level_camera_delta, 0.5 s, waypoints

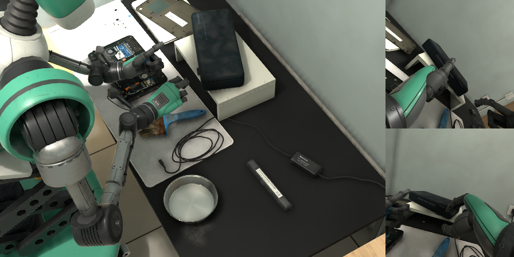R -126 1266 1110, 27 67 69, 73 -61 30, 32, tips 15 23 125, 24 70 125, 6 70 125, -10 40 66, -21 39 59. L -160 1283 1208, 84 -2 -54, -54 3 -84, 0, tips 67 -94 80, 23 -42 60, 6 -41 60, -12 -35 48, -29 -43 57. Camera 1412, -5 79 61, 100 6 0

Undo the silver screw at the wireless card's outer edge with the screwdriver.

R501501500500500500499t500500499i500500500l500500500 L508509525497452498500t498499500i500497496m500497496r500497499l500499500
